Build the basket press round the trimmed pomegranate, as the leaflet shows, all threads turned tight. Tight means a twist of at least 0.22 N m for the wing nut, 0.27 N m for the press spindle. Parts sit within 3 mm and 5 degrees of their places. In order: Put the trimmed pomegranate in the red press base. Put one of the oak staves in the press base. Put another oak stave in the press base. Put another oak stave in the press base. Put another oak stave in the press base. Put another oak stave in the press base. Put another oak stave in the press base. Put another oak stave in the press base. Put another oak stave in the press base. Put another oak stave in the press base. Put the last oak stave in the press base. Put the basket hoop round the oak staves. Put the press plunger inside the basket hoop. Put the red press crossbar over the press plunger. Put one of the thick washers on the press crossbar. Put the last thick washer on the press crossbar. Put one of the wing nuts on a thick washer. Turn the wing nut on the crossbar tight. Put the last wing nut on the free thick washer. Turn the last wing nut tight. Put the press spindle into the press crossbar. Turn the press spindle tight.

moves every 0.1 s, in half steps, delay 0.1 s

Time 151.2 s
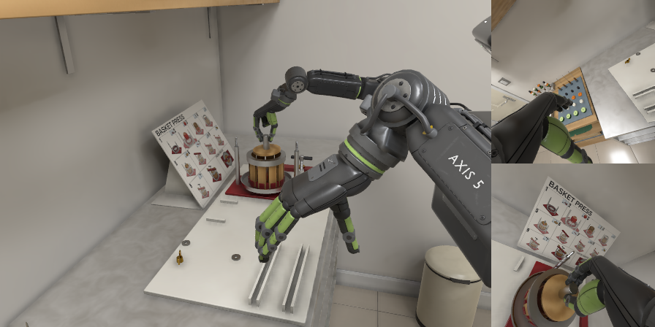C523 R515606557501600500416501554014t515530624i524559626m506559625r490543556l478542551e611569545 L520576359500600501600500491096t515512623i521394624m504394625r487393622l472396602e570560292

R501496496
R501496494
hold
hold
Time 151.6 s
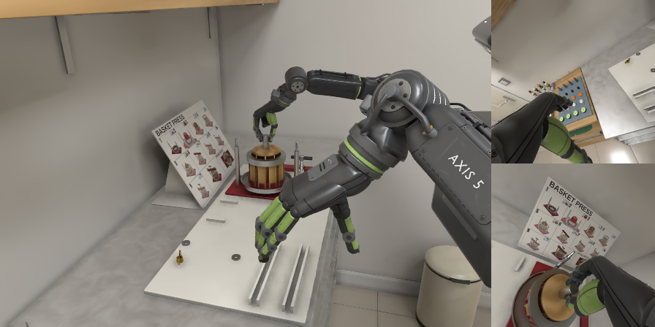C523 R515606556501600500416501554014t515529624i524558625m506558625r490543556l478542551e611569545 L520576359500600501600500491096t515512623i521394624m504394625r487393622l472396602e570560292

hold
R502496498501500504500
R502498498503500505500
R504514499
R504530497500500502500
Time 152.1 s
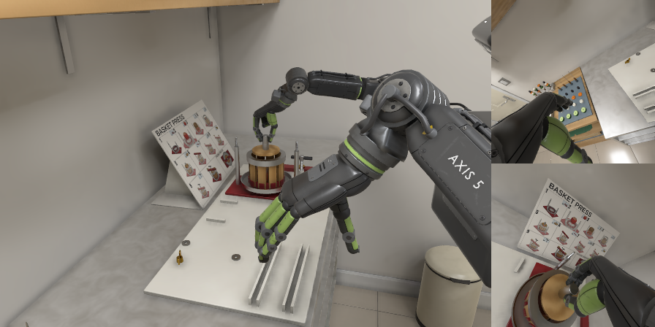C523 R515606556499600501416499554014t515529624i524558625m506558625r490543556l478542551e612570545 L520576359500600501600500491096t515512623i521394624m504394625r487393622l472396602e570560292

R502536498
R502536498
R504536497
R504532497
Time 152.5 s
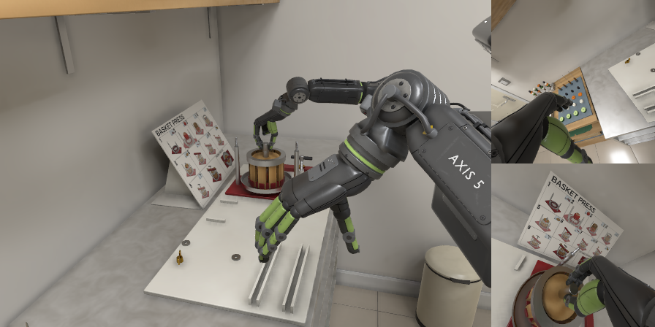C523 R515614556499600502416498554014t515529624i524558625m506558625r490543556l478542551e613571545 L520576359500600501600500491096t515512623i521394624m504394625r487393622l472396602e570560292

R502518498
hold
hold
hold
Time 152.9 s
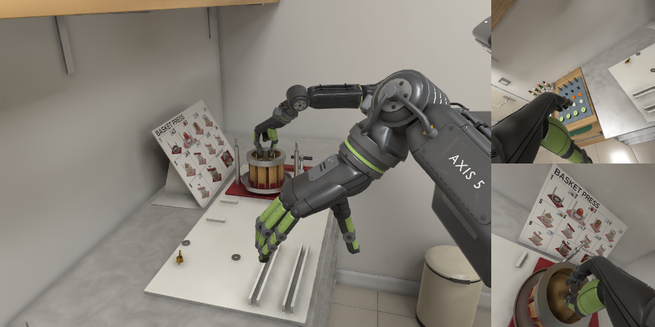C523 R515619556498600502416498554014t515529624i524558625m506558625r490543556l478542551e613572545 L520576359500600501600500491096t515512623i521394624m504394625r487393622l472396602e570560292

Rt501508498i499495498m500497499
Rt501500500i500500501m500499500
Rt500498500i500502500m500502500
Rt500496500i500504500m500504500
Rt500493500i500510499m500510500r500499502l500500501
Rt500495500i500510500m500510500r500496504l500499504
Rt500499500i500506500m500506500r500499505l500499503
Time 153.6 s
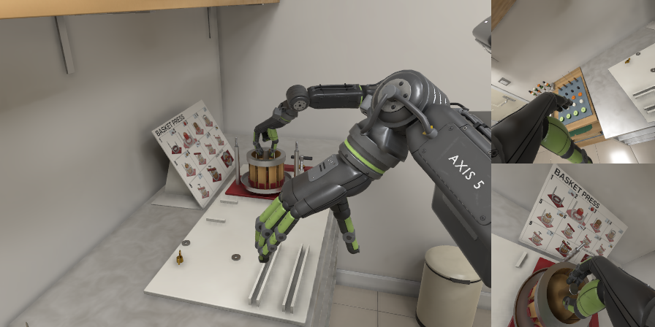C523 R515619556498600502416498554024t515524624i524564625m506563625r490543556l478542551e613572545 L520576359500600501600500491096t515512623i521394624m504394625r487393622l472396602e570560292

Rt500502500i500501500r500499503l501498505
R502490500r500501504l501500503
R502476500l500500502
R502462500500502500500t500489500i500512500m500512500r499500503l500500502
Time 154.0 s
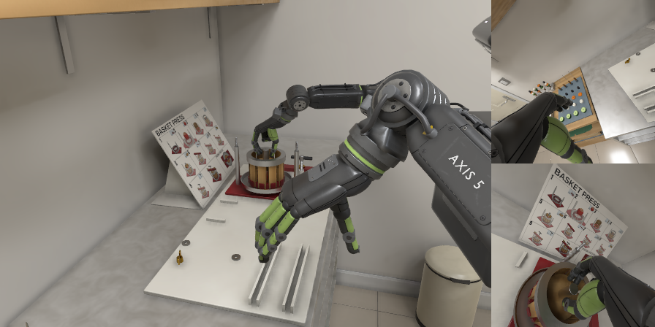C523 R515618556498600502416498554031t515524625i524569625m506569625r490541562l478540557e613572545 L520576359500600501600500491096t515512623i521394624m504394625r487393622l472396602e570560292

R504454499500506500500e493484497
R507458507500512500500r500500502
R514468518500520500500r500500501
R520482531500530500500r500499501l501499501
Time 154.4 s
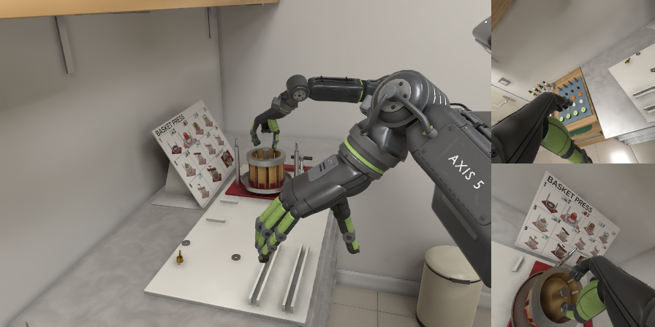C523 R515610557498600502418498558052t515514625i524581625m506581625r490541565l478540559e613570545 L520576359500600501600500491096t515512623i521394624m504394625r487393622l472396602e570560292

R527494542500536500500r500499501
R530504547500536500500
R530510547500536500500
R529514545502538500500
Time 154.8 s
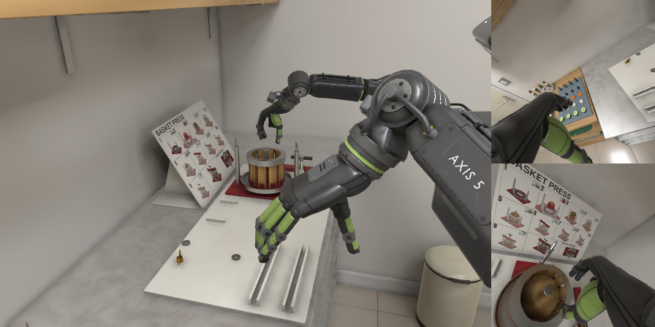C523 R521609565499600501435498576054t515513624i524581625m506581625r490540566l479539560e614570545 L520576359500600501600500491096t515512623i521394624m504394625r487393622l472396602e570560292

R527516544502538500500
R527518544500536500500
R527520542500536500500
R527520542500538500500
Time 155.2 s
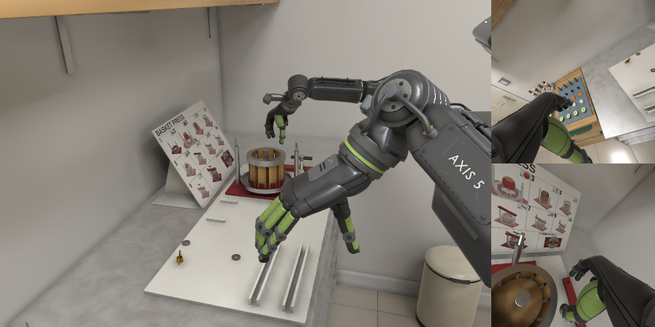C523 R526613575499600502459498591054t515513624i524581625m506581625r490540566l479539560e614571545 L520576359500600501600500491096t515512623i521394624m504394625r487393622l472396602e570560292

R527522542500538500500
R527524542500536498500
R526526540500536500500
R526528538502538500500
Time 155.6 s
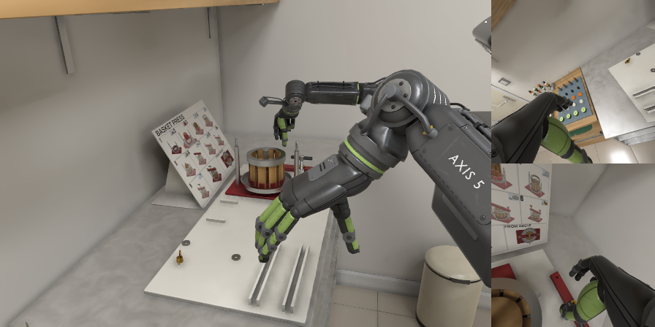C523 R532618585500600502486498599054t515513624i524581625m506581625r490540566l479539560e612572545 L520576359500600501600500491096t515512623i521394624m504394625r487393622l472396602e570560292

R526530538502538500500
R523532534500536500500e473498495
R520538531500536500500e468494492
R515546522500532500500e466502493
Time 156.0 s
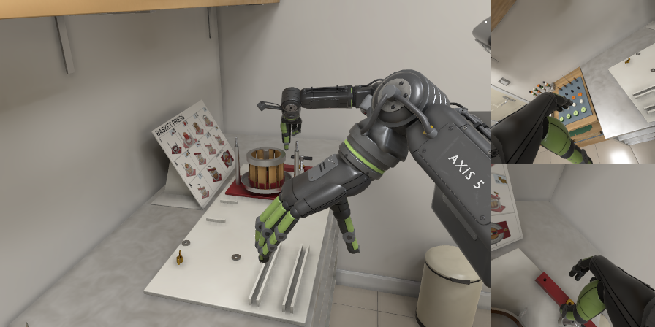C523 R538626593501600502514498599054t515513624i524581625m506581625r490540566l479539560e607572544 L520576359500600501600500491096t515512623i521394624m504394625r487393622l472396602e570560292

R508560511500524500500
R505560503500514500500
R504550499
R502528498
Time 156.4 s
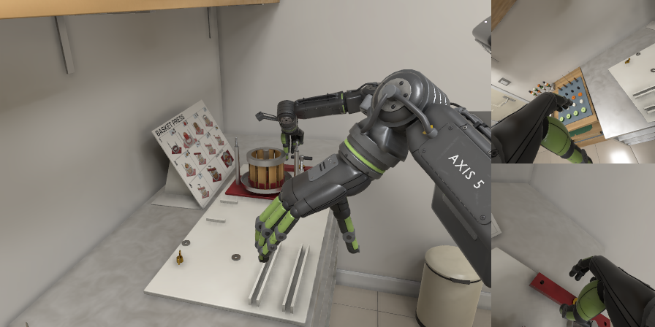C523 R539638597501600502532498595054t515513624i524581625m506581625r490540566l479539560e601574543 L520576359500600501600500491096t515512623i521394624m504394625r487393622l472396602e570560292

R502510498
hold
hold
hold
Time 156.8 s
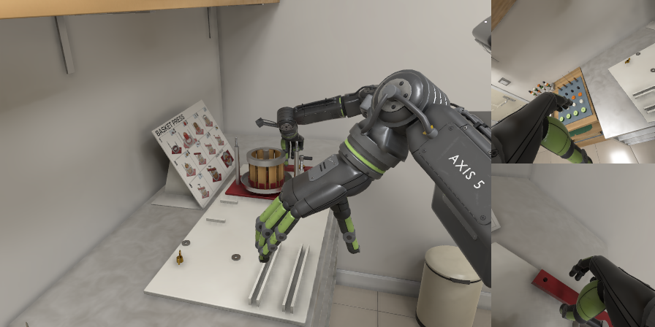C523 R539642597501600502532498595054t515513624i524581625m506581625r490540566l479539560e600575543 L520576359500600501600500491096t515512623i521394624m504394625r487393622l472396602e570560292

R502512498
R502530498t500506500i500494500m500494500
R502538500t500512500i500488500m500488500
R502534498t500512500i500488500m500488500
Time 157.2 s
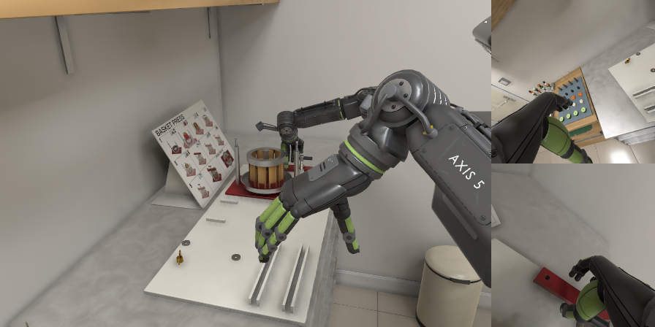C523 R539647597501600502532498595047t515516625i524578626m506578625r490540566l479539560e599576542 L520576359500600501600500491096t515512623i521394624m504394625r487393622l472396602e570560292

R502518498t500511500i500488500m500488500
R502504498t500510500i500488500m500489500
Rt501506500i500499500m500499500
Rt502513496i499495498m500496497r500500499l500501499
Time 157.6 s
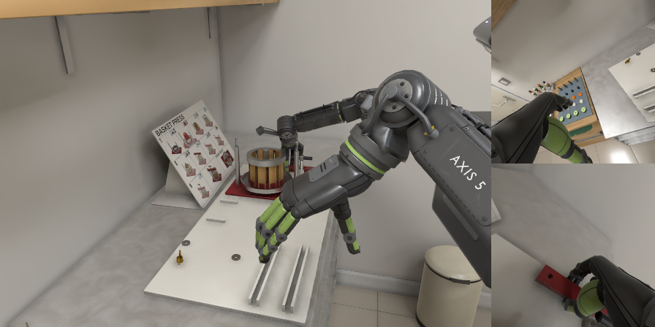C523 R539650597501600502532498595028t514524625i525566627m506566627r490540566l479539560e598578542 L520576359500600501600500491096t515512623i521394624m504394625r487393622l472396602e570560292

Rt503525491i498489495m500490494r500500497l500500497
Rt504533487i497483494m500484493l501500497
Rr500500497l501500497
Rt505534487i498483495m499484494r500500497l501501497
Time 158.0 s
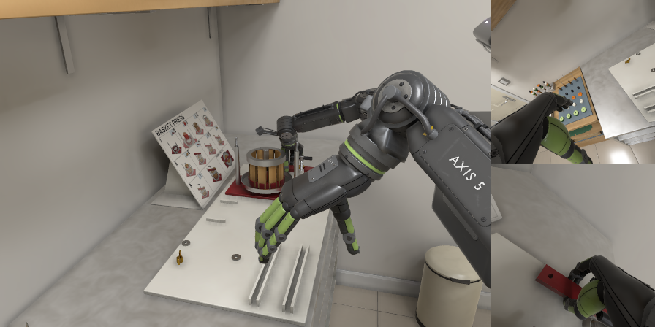C523 R539650596501600501532499595026t514525624i524566625m507567625r490540563l479539557e597578542 L520576359500600501600500491096t515512623i521394624m504394625r487393622l472396602e570560292

Rr500500497
Rr500500497l500500498
R504502501r500501497l500500498
R504494501
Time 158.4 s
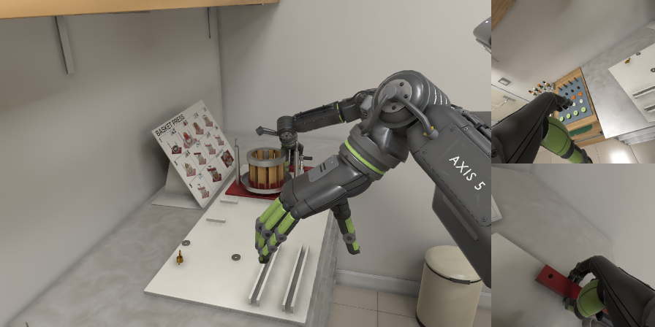C523 R539650596501600501532498595026t514525624i524566625m507566625r490540560l479540554e597578542 L520576359500600501600500491096t515512623i521394624m504394625r487393622l472396602e570560292

R505486503
R502474502i497483494r500501498l500501498
R502464498
R501464496
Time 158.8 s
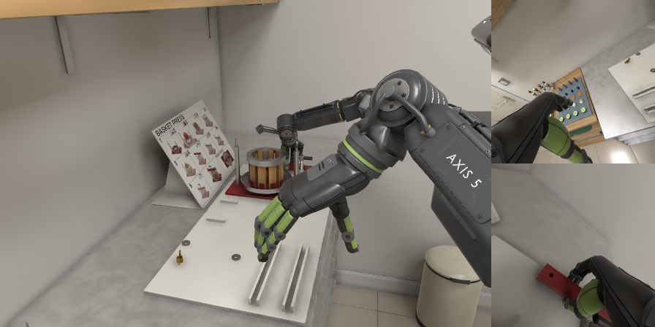C523 R539648597501600502532498595026t515525624i524566625m507567625r490541557l479540552e598577542 L520576360500600501600500491096t515512623i521394624m504394625r487393622l472396602e570560292

R501468496r499501499l500501499
hold
R502490500
hold
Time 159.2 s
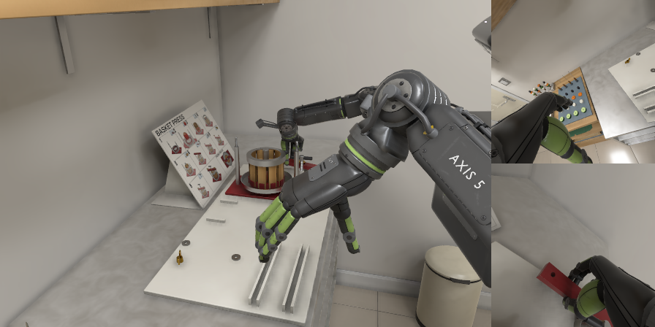C523 R539643597501600502532498595026t515525624i524566625m507567626r490542556l478542551e600576543 L520576359500600501600500491096t515512623i521394624m504394625r487393622l472396602e570560291

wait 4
R504494497
hold
hold
hold
R492498500500500502500
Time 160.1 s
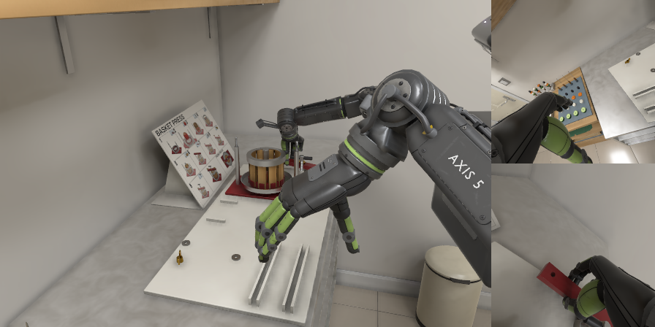C523 R539643597501600502532498595026t515525624i524566625m506566626r490542556l478542551e600576543 L520576359500600501600500491096t515512623i521394624m504394625r487393622l472396602e570560291

R482504504501500504500
R473510505501500506500
R467512507502500508500
R467514507504500507500e464504485
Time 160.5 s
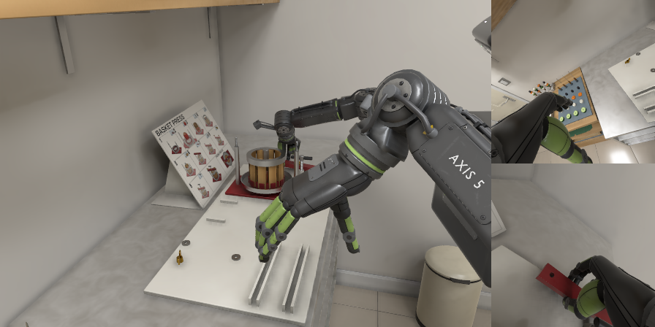C523 R535646599497600502532499595026t515525624i524566625m506566625r490542556l478542551e596577542 L520576359500600501600500491096t515512623i521394624m504394625r487393622l472396602e570560291

R469512506504500507500
R471508508504500507500
R479508506501500506500t503534487r500501500
R488502502501500504500
